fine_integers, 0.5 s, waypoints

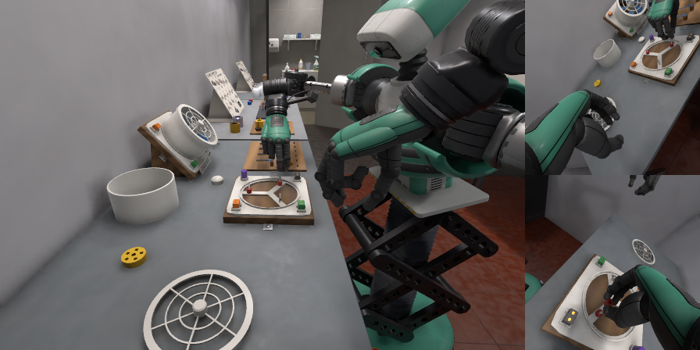R 398 -10 941, -3 4 -100, 17 99 3, 6, tips 15 36 124, 24 57 126, 6 56 125, -10 43 57, -22 41 52. L 366 357 1048, 0 -1 -100, -82 58 0, 24, tips 15 -27 124, 24 -67 125, 6 -66 125, -10 -41 66, -21 -39 60. Camera 523 656 1237, -9 -90 -43, -99 11 -1
39757,-1022,94093,-2639,-30932,-498,574,1487,3603,12427,2355,5707,12552,561,5646,12487,-988,4254,5694,-2164,4106,5156,36566,35690,104827,14386,-27856,67,2411,1476,-2739,12427,2419,-6672,12538,618,-6628,12530,-994,-4068,6552,-2127,-3910,5997

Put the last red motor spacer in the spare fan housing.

42070,7629,93235,-2641,-30878,-746,0,1492,4212,12224,2254,5185,12435,562,5352,12298,-1000,4242,5730,-2162,4105,5265,36552,35701,104827,14381,-27850,83,2433,1495,-2682,12426,2417,-6677,12536,615,-6667,12529,-998,-4073,6556,-2130,-3937,5971
